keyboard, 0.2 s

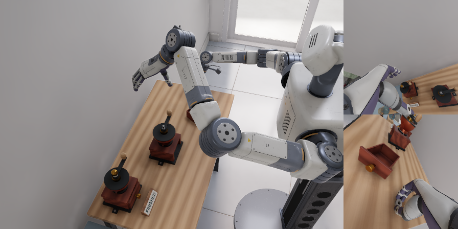R 65 1317 1292, 0 100 0, -75 0 -66, 15, tips 15 31 124, 23 59 126, 6 61 125, -10 40 62, -21 39 56. L -110 787 828, 0 100 0, 100 0 -7, 96, tips 15 12 123, 21 -106 124, 4 -106 125, -13 -107 122, -28 -104 102. Base. Camera 1333, -4 76 65, 100 6 0

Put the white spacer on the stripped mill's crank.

R> r8 x15 ring 0 0 -3
